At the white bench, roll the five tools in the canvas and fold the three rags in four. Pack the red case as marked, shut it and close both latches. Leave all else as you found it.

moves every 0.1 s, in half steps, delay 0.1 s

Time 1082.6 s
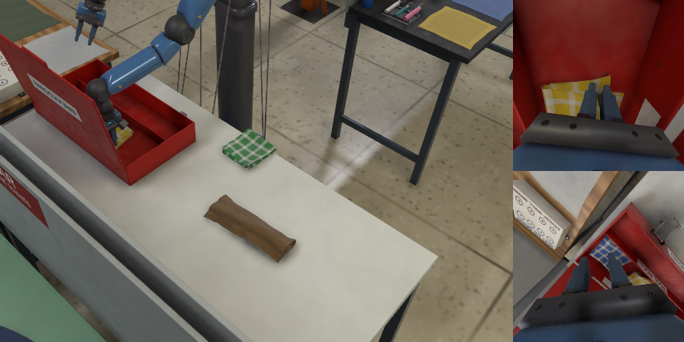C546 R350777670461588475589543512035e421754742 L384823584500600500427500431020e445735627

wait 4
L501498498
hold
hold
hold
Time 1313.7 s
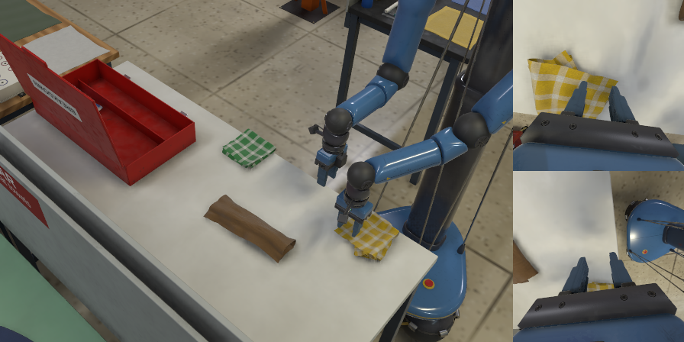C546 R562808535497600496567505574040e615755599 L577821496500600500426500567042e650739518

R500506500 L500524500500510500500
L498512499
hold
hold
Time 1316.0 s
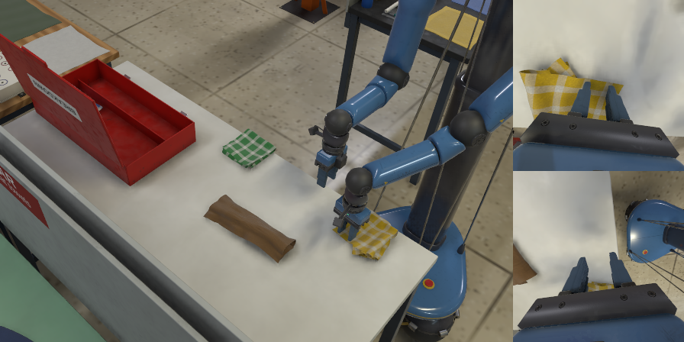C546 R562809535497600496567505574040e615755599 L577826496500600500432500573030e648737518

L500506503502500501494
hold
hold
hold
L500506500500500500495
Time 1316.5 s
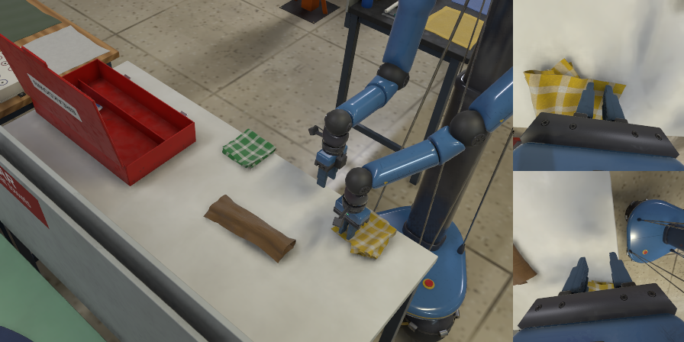C546 R562809535497600496567505574040e615755599 L577826496500600500432500573019e647737518

hold
L502506501502500501495
hold
L502506501500500500497
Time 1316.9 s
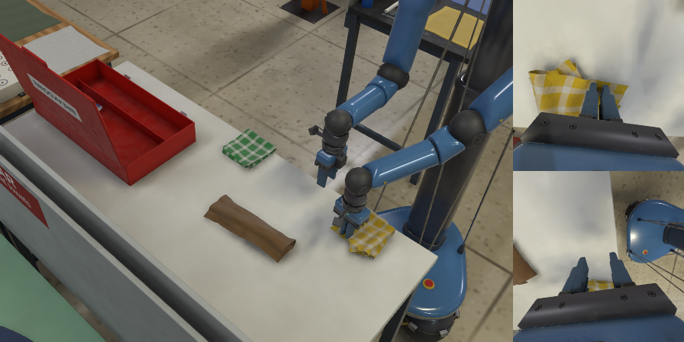C546 R562809535497600496567505574040e615755599 L577826496500600500432500573010e647737517

hold
L502508501502500501495
L500506500
hold
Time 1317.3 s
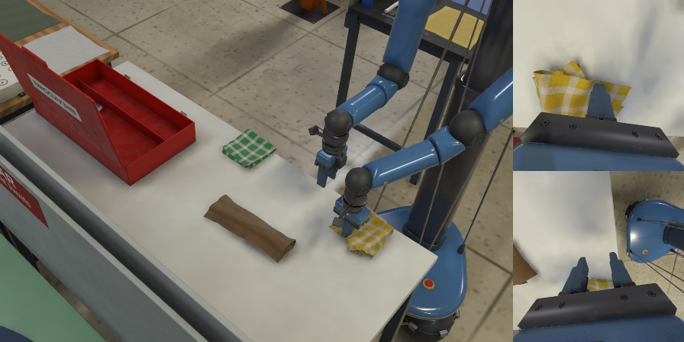C546 R562809535497600496567505574040e615755599 L577826496500600500432500573000e647737517

hold
hold
L502508501
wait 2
R497502500500498500500 L500500500
R495502503 L499494502499500502510
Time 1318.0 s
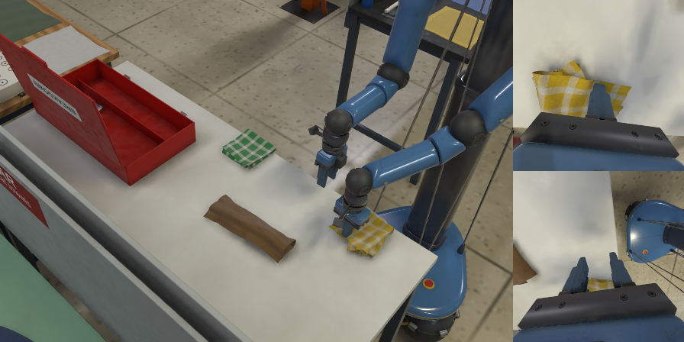C546 R562809535497600496567505574040e615755599 L577826496500600500432500573000e647737517

R493500505 L496490505499500502509
R494500508 L494488508500500500523
R494500511 L487490510
R496500512 L482494513500500500525
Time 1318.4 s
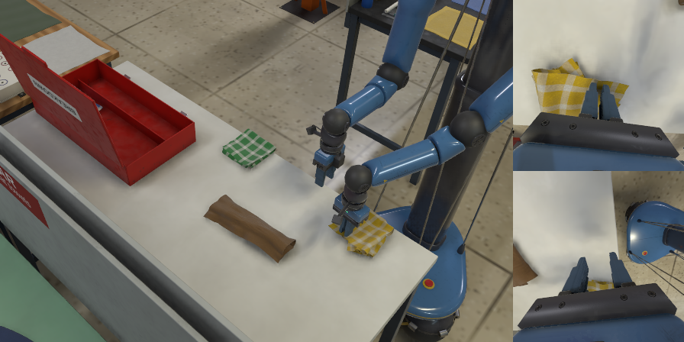C546 R561810536497600496567505574040e615755599 L576824497500600500432500573010e648738518

R494500511 L483496515
R493500509 L484500513
R495500506 L491510508
R498500503 L495514503
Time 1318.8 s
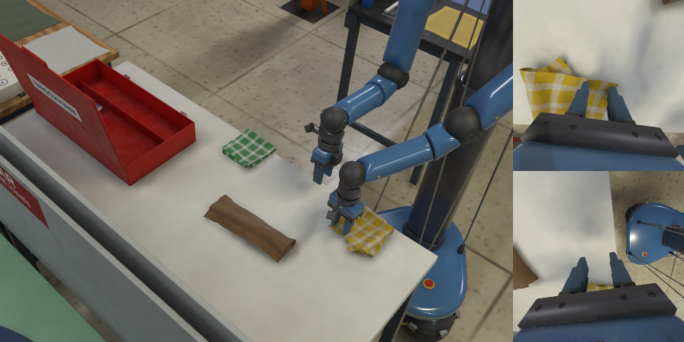C546 R560810539497600496567505574040e615755600 L572824500500600500432500574035e644735519

R499498502 L499514502
L500512500
R500500500
hold
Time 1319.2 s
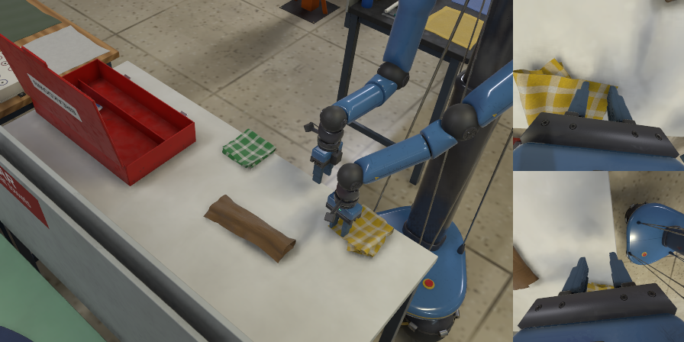C546 R559809539497600496567505574040e615755600 L572826500500600500432500573035e641732518

hold
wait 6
L503506500500500500494
hold
hold
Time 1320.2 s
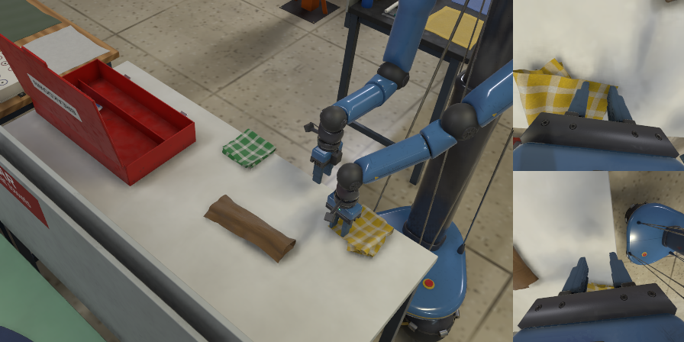C546 R559809539497600496567505574040e615755600 L572826500500600500432500573035e640731518

hold
hold
L502504501
L502504501502500501496
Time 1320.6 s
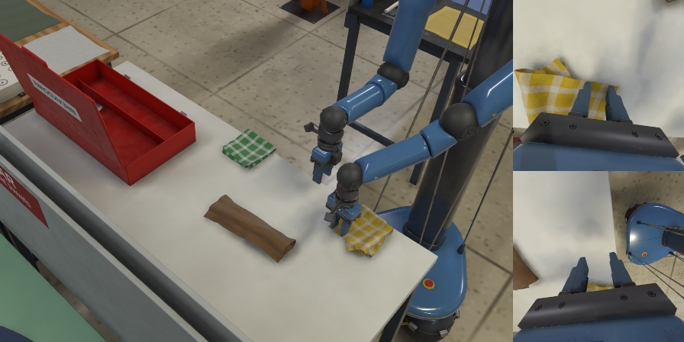C546 R559809539497600496567505574040e615755600 L572826500500600499432501573029e640731518

hold
L502506501500500500495
hold
L502504501500500503496
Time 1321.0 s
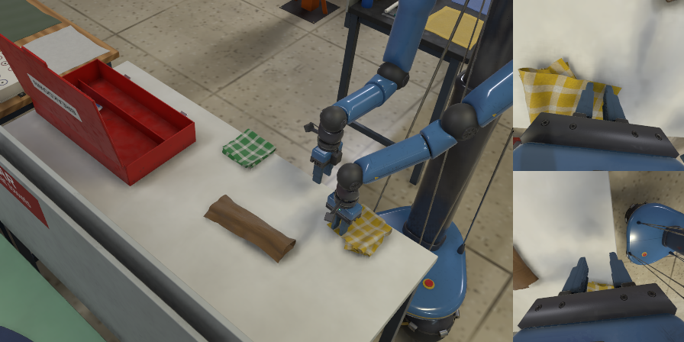C546 R559809539497600496567505574040e615755600 L572826500500600500432501573021e640731518

hold
L503506500500500500495
hold
L502504501502500501497
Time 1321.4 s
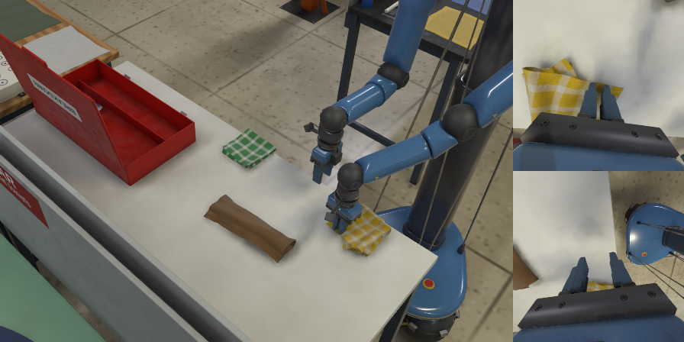C546 R559809539497600496567505574040e615755600 L572826500500600499432500574012e641732518

hold
L500506500500500500497
hold
L502506501500500500507
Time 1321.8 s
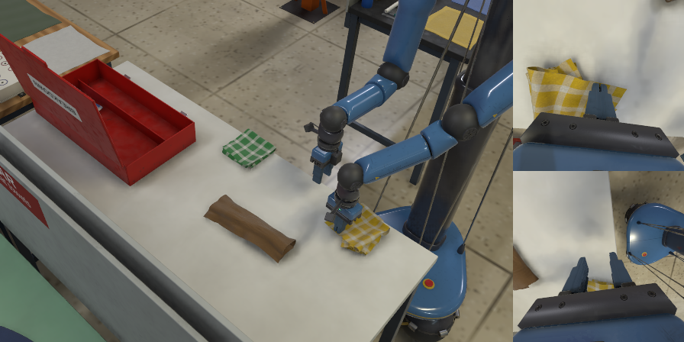C546 R559809539497600496567505574040e615755600 L572826500500600500432500574000e641732518

hold
hold
hold
L503504500502500501495
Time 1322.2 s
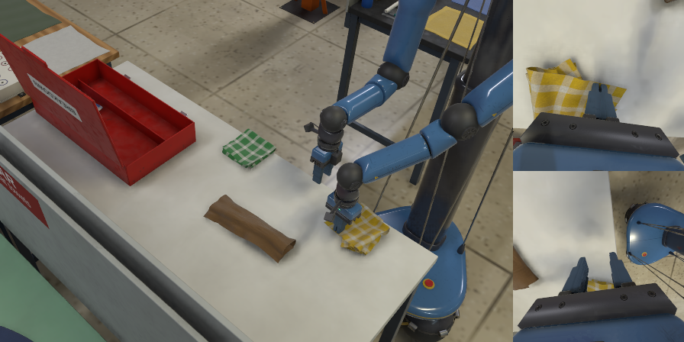C546 R559809539497600496567505574040e615755600 L571826500500600499432500574005e641731518

hold
L503506500
hold
hold
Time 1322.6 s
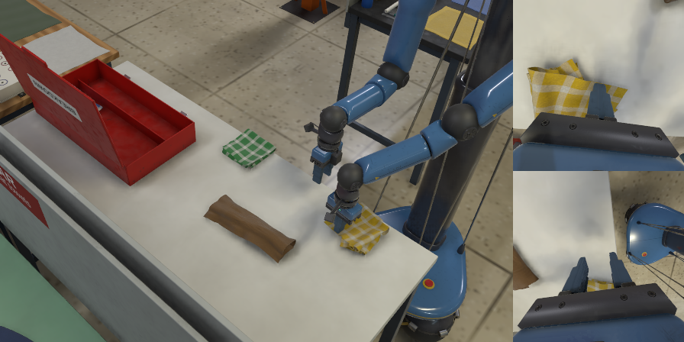C546 R559809539497600496567505574040e615755600 L571826500499600500432500574000e641732518

hold
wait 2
L503490500498504499500
L503482500498506499500
L502488501498504499500
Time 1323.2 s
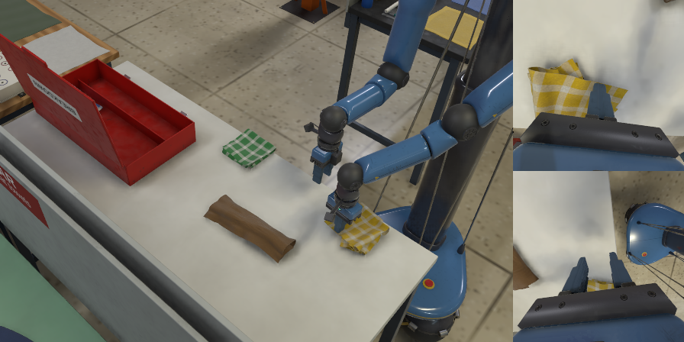C546 R559810539497600496567505574040e615755600 L572825500500600500433500574000e642733518

hold
hold
hold
hold
R500498500 L500498500e504508501
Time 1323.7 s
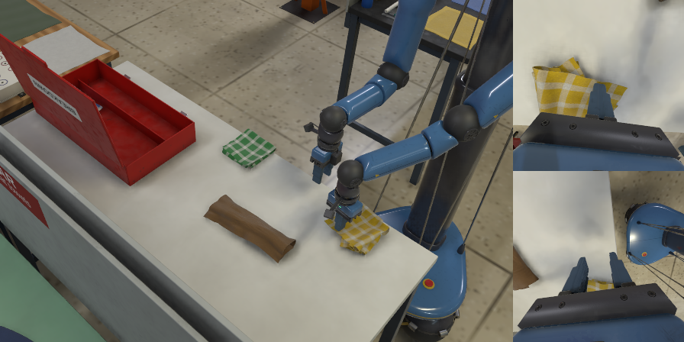C546 R559809539497600496567505574040e615755600 L572824501501600499435501576000e643733519

Re500514500 Le509522502
Re498524499 Le513534503
Re498530499 Le515542504
Re497534498 Le513544503
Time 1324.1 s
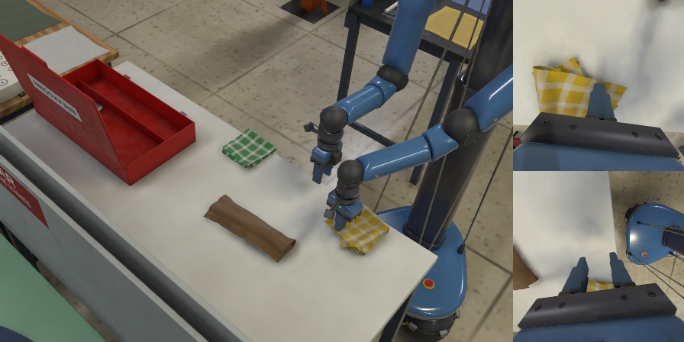C546 R559809539497600496567505574040e615758600 L572824501501600499434501576000e644738519

Re497534498 Le512544502
Re497532498 Le509538502
R500500500e497524498 L501500498e506530499
Re497516498 Le503520500
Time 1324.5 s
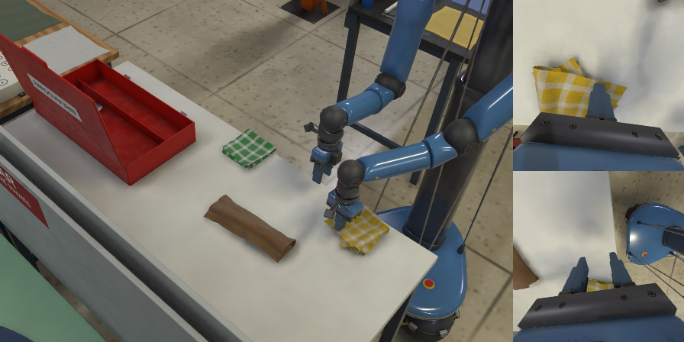C546 R559809539497600496567505574040e614765599 L572824501500600499435501576000e647747520

hold
hold
hold
hold
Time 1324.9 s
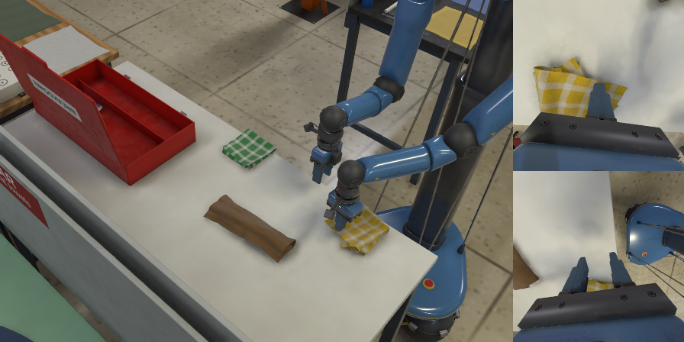C546 R559809539497600496567505574040e614767599 L572824500501600499435501576000e648750520

R499502504 L495500503500502500510
R497502507 L489498504500502500522
R494500511 L485494506
R493500515 L483494509502500501527
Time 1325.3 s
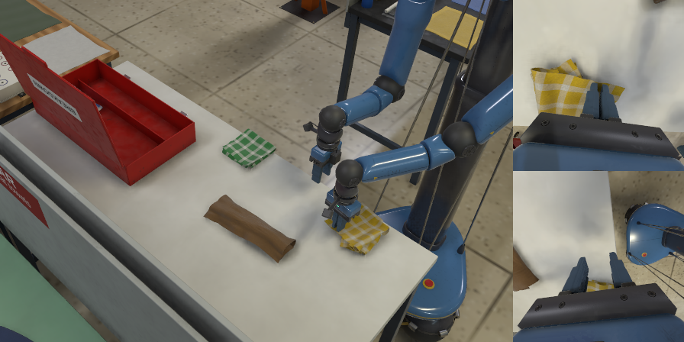C546 R559810540497600496567505574040e614767599 L570824501501600499435501576015e646749520

R493500515 L481496508
R493500512 L484498508
R494500511 L489506504
R495500506 L496516502
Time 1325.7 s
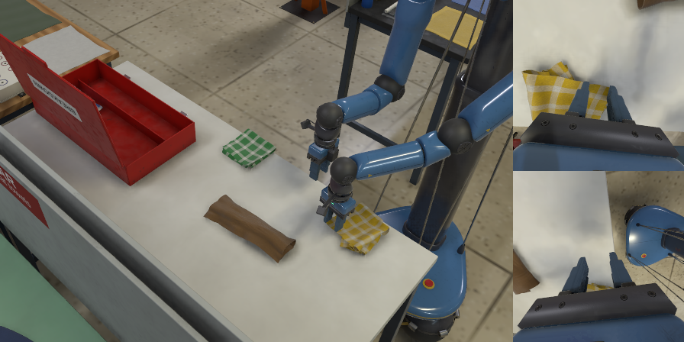C546 R557810543497600496567505574040e614767600 L566823503500600500435500576034e643746520

L498516499
L500512500
L500506500500502500500
hold
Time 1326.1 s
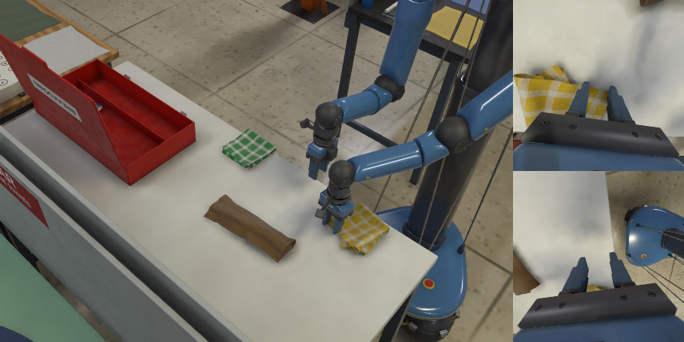C546 R557810543497600496567505574040e614767600 L566826503500600500435500576034e641744520

L500500500500500500500
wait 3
L500504500
L500506500
L502508501
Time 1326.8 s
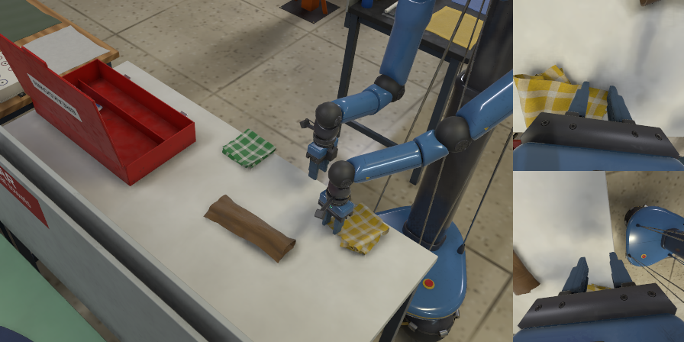C546 R557810543497600496567505574040e614767600 L566826503500600500436501577035e640744520

L502510501500500500493
hold
hold
hold
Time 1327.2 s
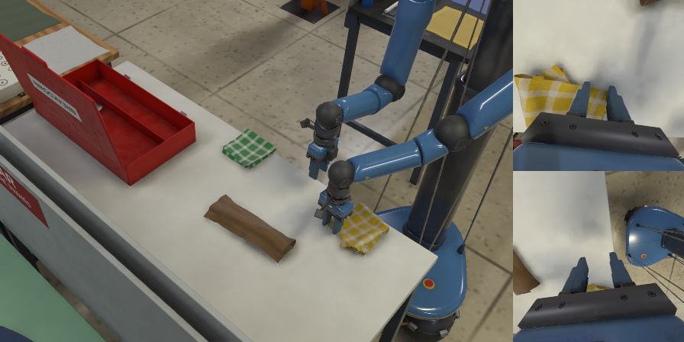C546 R557810543497600496567505574040e614767600 L566827503501600499436501576028e640743520

L503508500500500500497
L503508500500500500497
L502510501500500500494
hold
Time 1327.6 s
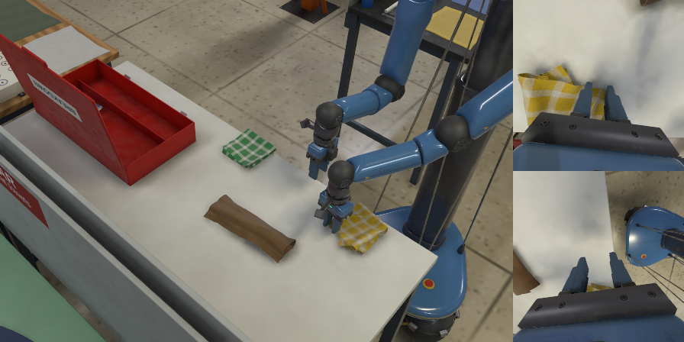C546 R557810543497600496567505574040e614767600 L566827503501600499436501577025e640743520

L503508500502500501496
hold
L503510500500500500495
hold
